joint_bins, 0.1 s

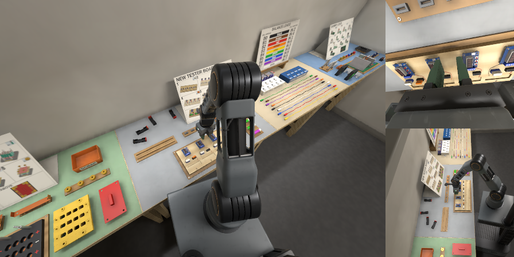R joints 11 31 121 1 27 -24, 434 -74 70, 0 1 -100, 21 -98 -1, 29. Torso joints 526. Base. Head -19 53. Camera 10 142 746, 57 -20 -80, -32 -95 0

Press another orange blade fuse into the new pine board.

133 135 113 128 135 123 79 128 128 128 128 128 128
